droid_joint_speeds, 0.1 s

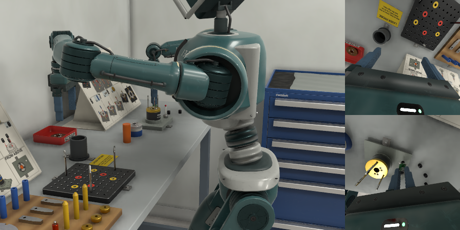R joints 79 104 -87 110 -91 82 -13, 294 -523 85, 0 -1 -100, 33 -94 0, 13. L joints 102 15 -94 82 -79 91 -113, 483 21 188, 0 0 -100, 0 100 0, 110. Torso joints 402. Base. Camera 28 1324 570, 10 -95 -28, -99 -10 1

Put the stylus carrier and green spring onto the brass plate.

[-0.11, 0.04, 0.78, 0.19, 0.28, 0.61, 0.16, 1.00, 0.02, 0.00, 0.01, -0.01, 0.01, 0.02, 0.00, 0.00, -0.011, 0.000, 0.000, 0.00]
